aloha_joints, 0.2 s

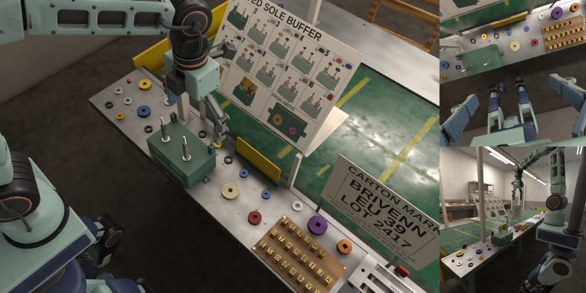R joints 17 4 -3 104 0 72 -20, 410 -137 411, 0 0 -100, 0 -100 0, 138. Torso joints 398. Base. Camera 87 -545 1060, 40 41 -82, 72 -70 0
[0.290, 0.076, -0.060, 1.813, 0.005, 1.254, -0.351, 1.00, 0.398, 0.000, 0.000, 0.000]

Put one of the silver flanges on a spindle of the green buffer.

[0.289, 0.071, -0.059, 1.816, 0.004, 1.253, -0.350, 1.00, 0.398, 0.027, -0.019, 0.000]
